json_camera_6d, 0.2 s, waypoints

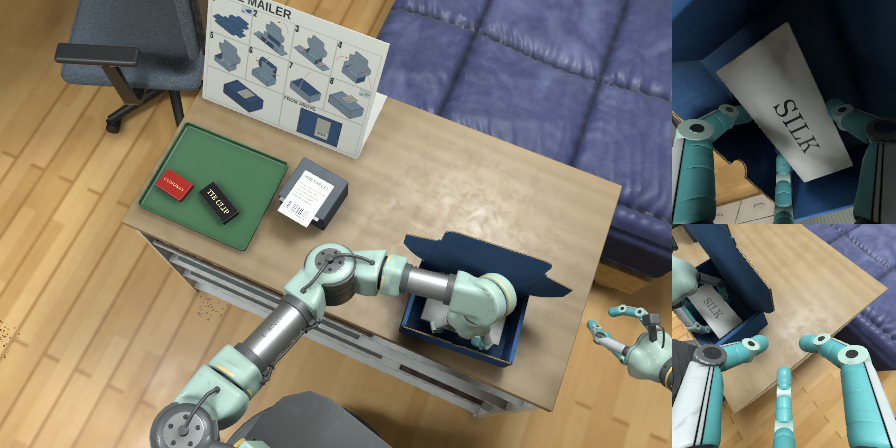R 507 192 1132, -35 -35 87, 92 4 39, 40, tips 0 -28 147, 24 14 147, -24 14 147. L 263 211 1269, 0 34 94, 34 -89 32, 81, tips 0 57 146, 38 -23 146, -38 -23 146. Base. Camera 2052, 0 -34 -94
{"right": {"position": [0.507, 0.192, 1.132], "rotation": [0.169, -0.937, -0.305, 0.921, 0.040, 0.388], "gripper": 0.040, "thumb": [0.000, -0.028, 0.147], "index": [0.024, 0.014, 0.147], "middle": [-0.024, 0.014, 0.147]}, "left": {"position": [0.263, 0.211, 1.269], "rotation": [-0.941, -0.318, 0.112, 0.337, -0.885, 0.321], "gripper": 0.081, "thumb": [0.000, 0.057, 0.146], "index": [0.038, -0.023, 0.146], "middle": [-0.038, -0.023, 0.146]}, "base": [0.000, 0.000, 0.000]}

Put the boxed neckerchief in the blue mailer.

{"right": {"position": [0.509, 0.191, 1.131], "rotation": [0.129, -0.933, -0.335, 0.923, -0.011, 0.384], "gripper": 0.040, "thumb": [0.000, -0.028, 0.147], "index": [0.024, 0.014, 0.147], "middle": [-0.024, 0.014, 0.147]}, "left": {"position": [0.267, 0.216, 1.291], "rotation": [-0.941, -0.317, 0.117, 0.338, -0.887, 0.316], "gripper": 0.066, "thumb": [0.000, 0.042, 0.146], "index": [0.034, -0.013, 0.145], "middle": [-0.034, -0.013, 0.145]}, "base": [0.000, 0.000, 0.000]}
